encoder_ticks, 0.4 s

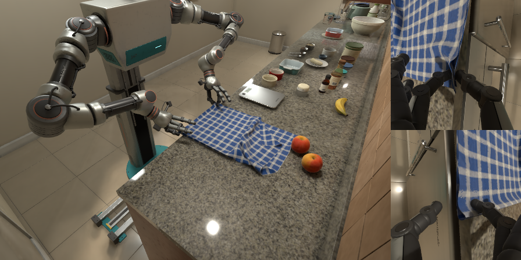R joints 61 54 -98 133 -164 52 -89, 424 -126 906, 56 44 -71, 78 1 62, 45, tips 0 -31 145, 23 103 129, 0 31 147, -23 103 129. L joints 67 57 -100 133 -161 51 -89, 439 152 924, 58 -41 -71, -78 -1 -63, 0, tips 0 7 146, 23 -77 145, 0 -10 149, -23 -78 145. Torso joints 792. Base. Camera 933 -681 1569, -46 60 -65, 80 60 0
2740,2661,937,3559,186,2638,1032,45,0,-31,145,23,103,129,0,31,147,-23,103,129,2810,2699,905,3567,220,2625,1037,0,0,7,146,23,-77,145,0,-10,149,-23,-78,145,792,0,0,2048

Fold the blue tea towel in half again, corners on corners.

2742,2676,934,3558,188,2624,1028,41,0,-32,145,23,102,129,0,27,147,-23,103,129,2810,2698,905,3566,221,2625,1036,0,0,-28,121,23,-78,145,0,41,106,-23,-78,145,792,0,0,2048
